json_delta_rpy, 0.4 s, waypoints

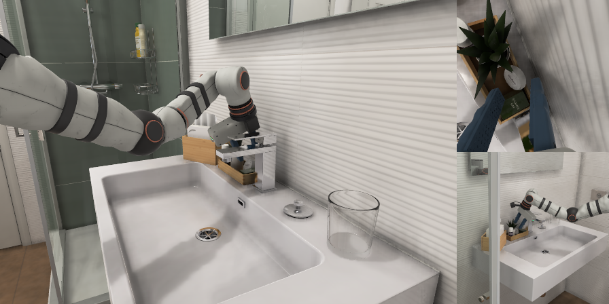R 606 -401 945, 42 -15 -89, 59 -70 40, 43. Camera -190 -595 1170, 91 31 -28, 32 -95 -1

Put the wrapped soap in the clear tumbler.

{"arm": {"position": {"x": 10.1, "y": -2.4, "z": -40.2}, "rotation": {"roll": -0.4, "pitch": 0.6, "yaw": -0.5}}}
